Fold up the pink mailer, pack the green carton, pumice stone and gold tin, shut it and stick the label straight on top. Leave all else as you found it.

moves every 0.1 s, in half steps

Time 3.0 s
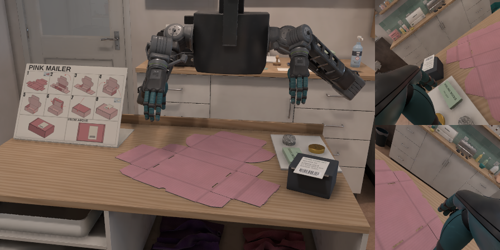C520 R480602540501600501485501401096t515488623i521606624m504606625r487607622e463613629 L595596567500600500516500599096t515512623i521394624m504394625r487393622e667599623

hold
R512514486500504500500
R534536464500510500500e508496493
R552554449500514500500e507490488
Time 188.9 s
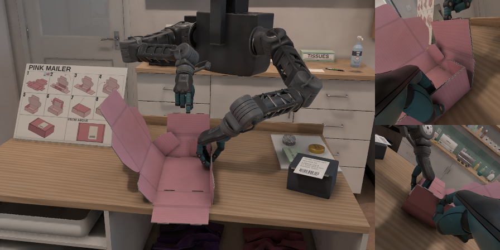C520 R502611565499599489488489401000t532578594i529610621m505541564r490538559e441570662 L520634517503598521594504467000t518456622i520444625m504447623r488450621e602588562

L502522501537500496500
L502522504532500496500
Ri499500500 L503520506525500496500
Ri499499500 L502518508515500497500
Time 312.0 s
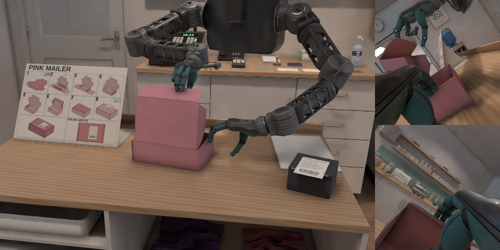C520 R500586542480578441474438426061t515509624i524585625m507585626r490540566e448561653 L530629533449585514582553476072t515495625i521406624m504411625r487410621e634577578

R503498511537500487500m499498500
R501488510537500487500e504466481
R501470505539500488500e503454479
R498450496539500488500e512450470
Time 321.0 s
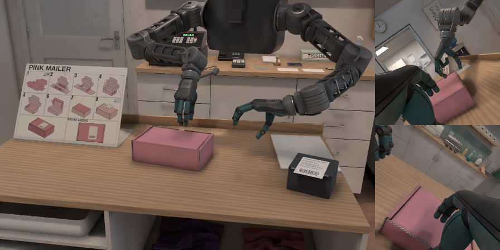C520 R503613554498600493468493406059t515509624i524584625m506583625r490540566e451563651 L549611527451586514583551476069t515495625i521411626m504411625r487410621e649566578

R436488507488500505500t500512500i500488500m500488500e459488539
R413486511485502505500t500512500i500488500m500488500e450486552
R416484510485500505500t501500500i500499500m501500500e453486554
R418486511485500505500t501509498i499496499m500496499r500500499
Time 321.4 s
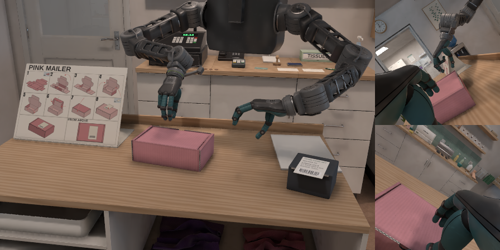C520 R486610556494598483468482407040t515519624i524574625m506574625r490540566e443561660 L549611527451586514583551477069t515495625i521411626m504411625r487410621e649567578

R421486510486500504500t500503500i500497500m500496500r499500500
R435490509489500503500t500503500m500496500r500500501
R450492506492500502500t500506500i500497500m500498500r500500499
R476496502495500501500t502521495i499490498m500491497r500500497
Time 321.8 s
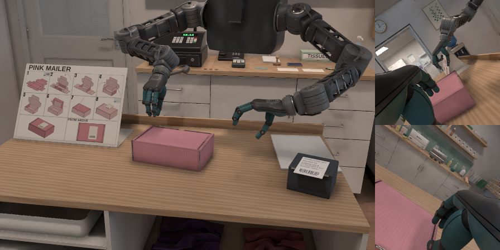C520 R474608557492597476468475409027t515527624i524568625m506569625r490540565e437560669 L549611527451586514583551477069t515495625i521411626m504411625r487410621e649566578

R491498500t500504500i500498500m500498500r500500499
Rt499493501i500503500m500503501r500500501
Ri501505501m500505502r500500502
hold
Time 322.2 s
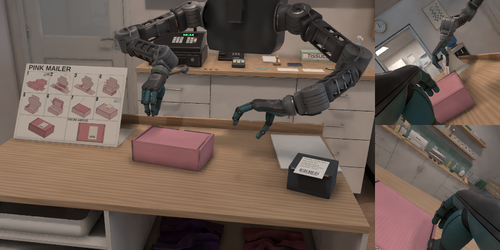C520 R473608557491597475468474409028t515525624i524569625m506569625r490540566e437560670 L549611527451586514583551477069t515495625i521411626m504411625r487410621e649566578

B499502497
B497508488
B494517474
B490526459
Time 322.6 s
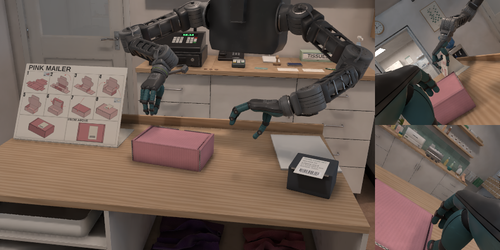C520 R472608560490597476465474410030t515525624i524569625m506569625r490540566e440560674 L547611527452586515582551474069t515495625i521411626m504411625r487410621e648566575

B486534446
B482541435
B478546427
B474548422
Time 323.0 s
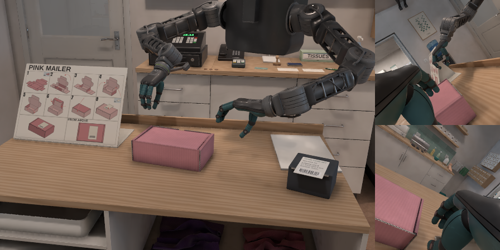C520 R469608575486597478450474417030t515524624i524569625m506569625r490540566e457560694 L537611530455586523576551460069t515495625i521411626m504411625r487410621e645566560

B471548420
B468546421
B467542424
B468536431
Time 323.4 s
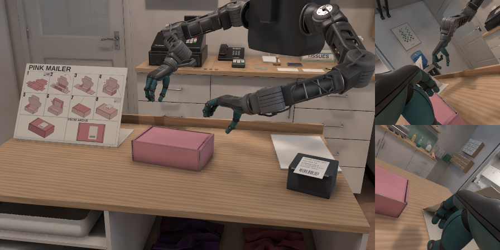C520 R472608600482597481433474430030t515524624i524569625m506569625r490540566e485560719 L528611541462586533566550444069t515495625i521411626m504411625r487410621e639566547

B471529439
B476523450
B482516463
B488509478
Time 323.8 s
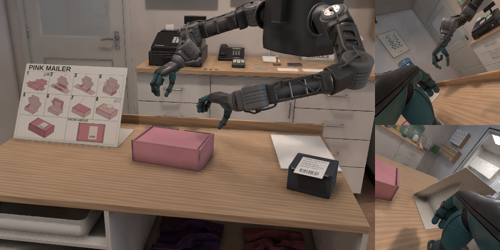C520 R476608620479597484423474441030t515524624i524569625m506569625r490540566e507560734 L523611553467586538556550435069t515495625i521411626m504411625r487410621e634566541

hold
hold
hold
hold
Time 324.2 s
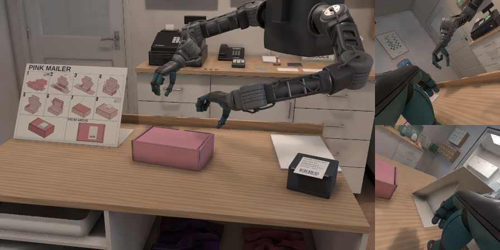C520 R476608621479597484423474442030t515524624i524569625m506569625r490540566e509560736 L522611554467586538556551434069t515495625i521411626m504411625r487410621e634566541

hold
hold
hold
hold
hold
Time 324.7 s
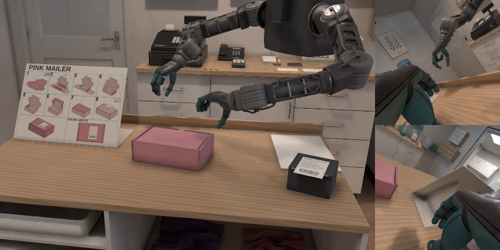C520 R476608621479597484423474442030t515524624i524569625m506569625r490540566e509560736 L523611554467586538556551434069t515495625i521411626m504411625r487410621e634566541

Re500504500 Le501504498
R500498500e497508501 L500498500e502508497
Re497510501 Le505512496
Re497512501 Le505512496
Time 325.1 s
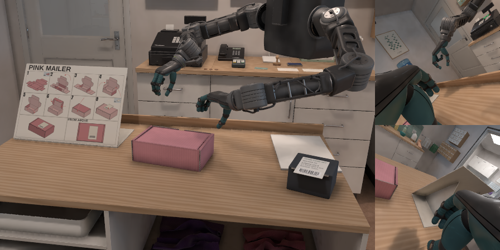C520 R477608621479597484423474442030t515524624i524569625m506569625r490540566e509561736 L523611554467586538556550434069t515495625i521411626m504411625r487410621e634568541

Re497514501 Le502514497
Re497516501 Le503518495
Re496518500 Le503522495
Re496522500 Le506524494
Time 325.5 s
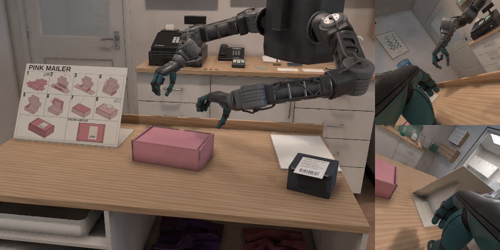C520 R476608621479597484423474442030t515524624i524569625m506569625r490540566e508565736 L523611554467586538556550434069t515495625i521411626m504411625r487410621e635571540

Re496524500 Le506524494
Re496524500 Le504526493
Re496524500 Le503528495
Re496526500 Le503530495
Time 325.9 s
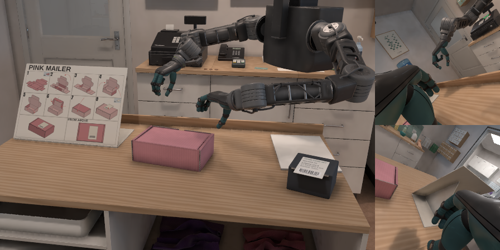C520 R476608621479597484423474442030t515524624i524569625m506569625r490540566e507570736 L523611554467586538556551434069t515495625i521411626m504411625r487410621e636577539

Re497526498 L500498500e503530495
Re497528498 Le503530495
Re497526498 Le502530497
Re497524498 L500500500e500528496
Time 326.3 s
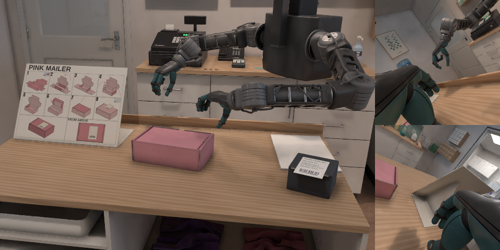C520 R476608621479597484423474442030t515524624i524569625m506569625r490540566e506575736 L523611554467586538556550434069t515495625i521411626m504411625r487410621e636583538

Re498524496 Le500530496
Re498526496 Le500530496
Re498526496 Le499532497
Re498524496 Le499530497
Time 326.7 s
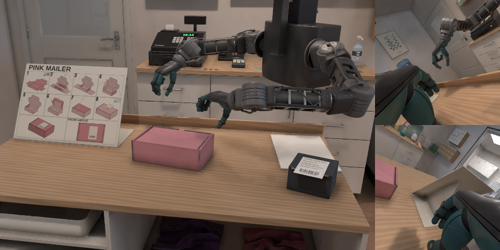C520 R476608621479597484423474442030t515524624i524569625m506569625r490540566e506580735 L523611554467586538556550434069t515495625i521411626m504411625r487410621e636589537

Re498524496 L500500500e498528496
Re499526495 Le498530496
R501500498e499526495 Le497530498
Re499522495 Le497526498
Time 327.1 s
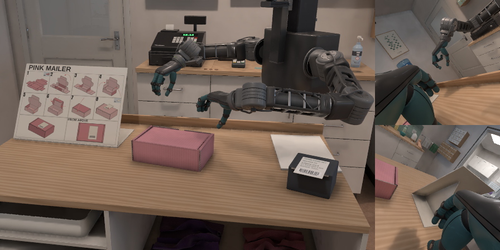C520 R476608621479597484423474442030t515524624i524569625m506569625r490540566e505585734 L523611554467586538556551434069t515495625i521411626m504411625r487410621e635595536

Re499518497 Le497520498
R500502500e499514497 L500502500e498518499
Re498510499 Le498514499
hold
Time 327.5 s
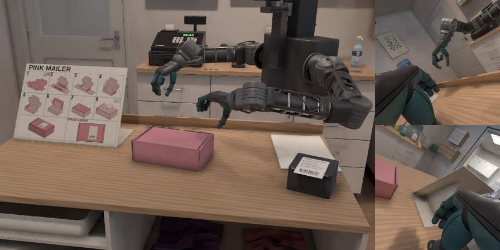C520 R477608621479597484423474442030t515524624i524569625m506569625r490540566e505588733 L523611554467586538556551434069t515495625i521411626m504411625r487410621e635598536

L500502500
hold
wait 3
Lt500501500
Lt500503500i499496500m500508498r500503500
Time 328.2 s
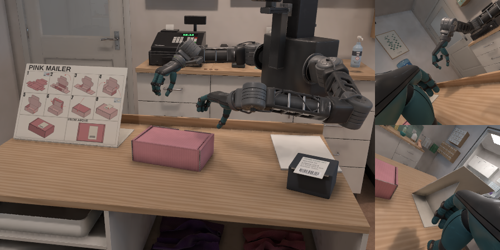C520 R477608621479597485423474442030t515524624i524569625m506569625r490540566e505588733 L523611554467586538556551434070t515495625i521411626m504411625r487410621e635599536

Lt500508500i497491500m500526488r500518495
Lt500513499i495487498m501542466r501542477
Lt501513499i496488498m502534460r503544454
Lm501516470r504526453
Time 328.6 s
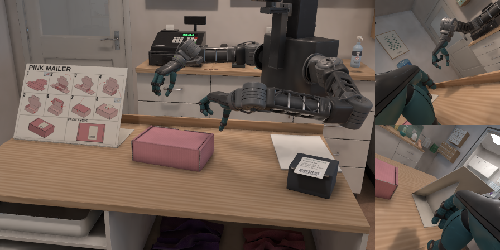C520 R477608621479597485423474442030t515524624i524569625m506569625r490540566e505588733 L523611554467586538556551434069t515509624i516397624m505453592r489453595e635599536

Lt500503499
Lm501502493
Lm501500495
Lm500500496
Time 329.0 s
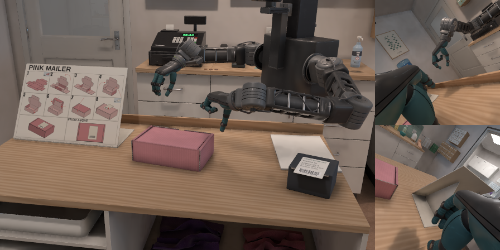C520 R477608621479597485423474442030t515524624i524569625m506569625r490540566e505588733 L523611554467586538556551434071t515512623i516394624m506457576r490460567e635599536

Lm500499498
hold
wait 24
L530498467502492504500t500488502i499512502
L559496432503486506500t500483502i499517502
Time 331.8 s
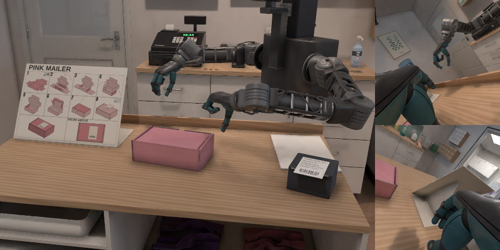C520 R476608621479597485423474442030t515524624i524569625m506569625r490540566e505588733 L526611550465585538557552437061t515505624i515402625m506456574r490460566e637599536

L578494411505482507500t500485501i499515501
L577494413505482507500t500490500i500511500
L575494414505482507500t500490500i500511500
L574494415504482509500t500487500i500511500
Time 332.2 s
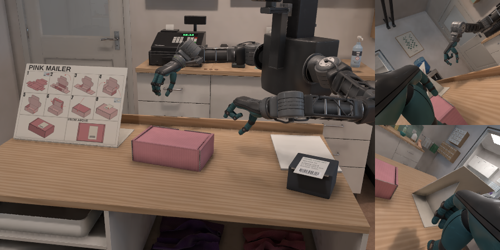C520 R476608621479597484423474442030t515524624i524569625m506569625r490540566e505588733 L541609532455582536562557446037t515489625i515419626m506456574r490460566e654596536

L575494414504482509500t500489500i500511500
L575494414505482507500t500492500i500505500
L574496415505482507500t500498500i500504500
L572496419505482507500t500502500
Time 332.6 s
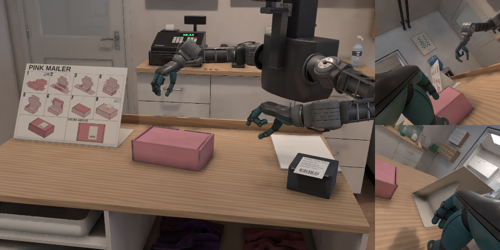C520 R477608621479597484423474442030t515524624i524569625m506569625r490540566e505588733 L556608514446578532565563456024t515480625i515427626m506456574r490460566e666592538

L560496431505484507500t501496499i501508499m500500499r500500499
L547496446503488506500t500498500i500501500m499500500
L537498455502492504500t500498500
L536496456502492504500e509500505
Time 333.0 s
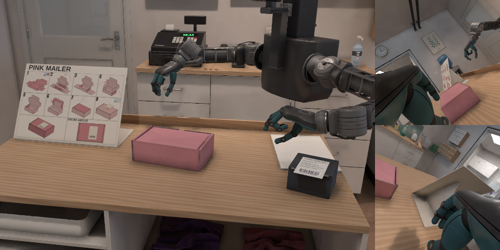C520 R477608621479597484423474442030t515524624i524569625m506569625r490540566e505588733 L565607503441575529565566463021t515479625i515429626m506456574r490460566e671589539

L537496455502490504500e509506505
L540496454502490504500m501500500r500500501e509510505
L541498452502490504500e504512505
L549498443503488506500e506514506
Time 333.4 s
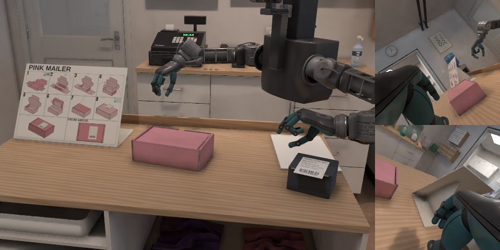C520 R477608621479597484423474442030t515524624i524569625m506569625r490540566e505589733 L573607493436572526566569469022t515479625i515428626m507456574r490460566e673590540

L561496429503484506500e502520504
L571494421504482509500e490536497
L574494415504482509500e476548498
L574500415505482507500e461548496
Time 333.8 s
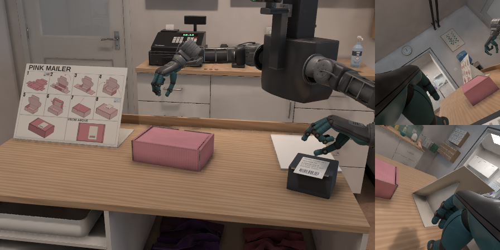C520 R477608621479597485423474442030t515524624i524569625m506569625r490540566e505589733 L587605476429568520564574479022t515479625i515428626m507456574r490460566e671597540

L574508415505482507500e441536490
L560538435505486507500e444530493
L538574462502490504500
L517588487
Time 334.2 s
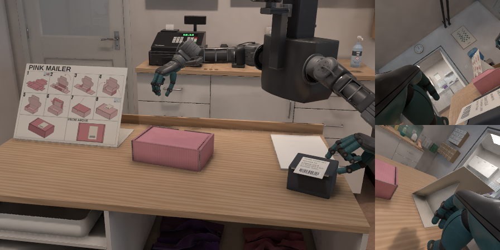C520 R477608621479597484423474442030t515524624i524569625m506569625r490540566e505589733 L598615465425564515563577488022t515479625i515428626m507456574r490460566e661604538

L507576499
L502546501500500500500
L501520498
R500500500
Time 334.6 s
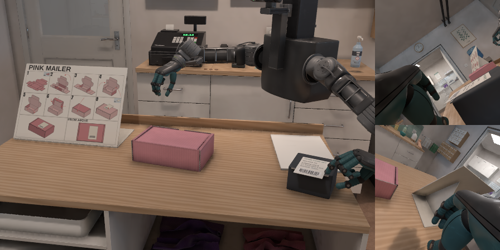C520 R476608621479597485423474442030t515524624i524569625m506569625r490540566e505589733 L598623465425564515563577488022t515479625i515428626m507456574r490460566e659607539

hold
hold
L486500508t500494500i500506500
L470498515t501490498i501510498m500500499r500500499
L463500520t500495500i500504500m499500500e516528512
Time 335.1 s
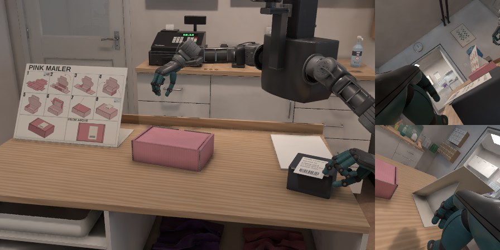C520 R477608621479597485423474442030t515524624i524569625m506569625r490540566e505589733 L596623466425565515563576487014t515473624i515434625m507456574r490460566e661608539

L466498520t500490497i501510497m500500499r500500499
L471498514t499502500i499498500m500500501r499500500
L479498509i499497501r500500501
L490500506t500505502
